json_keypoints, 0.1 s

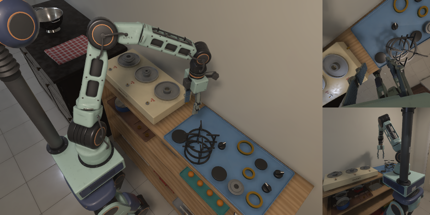R 479 -114 222, -1 1 -100, -32 -95 0, 69. Base. Camera -72 -527 980, 43 49 -76, 75 -66 1
{"arm": {"points": [480.7, -115.2, 342.1, 493.1, -72.1, 222.2, 464.7, -156.7, 222.1]}, "base": [0.0, 0.0, 0.000]}

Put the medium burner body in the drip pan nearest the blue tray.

{"arm": {"points": [471.9, -166.3, 344.1, 486.2, -124.7, 223.9, 455.0, -208.2, 224.4]}, "base": [0.0, -0.2, 0.000]}
